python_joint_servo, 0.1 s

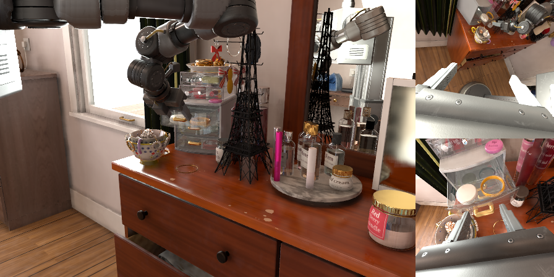R joints 89 78 -116 137 -59 -68 -15, 427 -492 964, 66 -35 -66, -48 -88 -1, 60. L joints 84 33 -60 114 -66 18 -70, 464 30 1177, -9 -77 -63, -91 -19 36, 110. Torso joints 785. Camera -662 -531 1210, 96 -5 -28, -5 -100 0
right.servo_j([1.552, 1.368, -2.021, 2.395, -1.026, -1.179, -0.265])
right.gripper.move(0.060)
left.servo_j([1.469, 0.580, -1.047, 1.984, -1.156, 0.321, -1.222])
left.gripper.move(0.110)
torso.move(0.785)

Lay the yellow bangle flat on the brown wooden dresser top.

right.servo_j([1.730, 1.229, -2.203, 2.412, -1.300, -1.136, 0.152])
right.gripper.move(0.056)
left.servo_j([1.466, 0.583, -1.049, 1.980, -1.155, 0.322, -1.229])
torso.move(0.786)
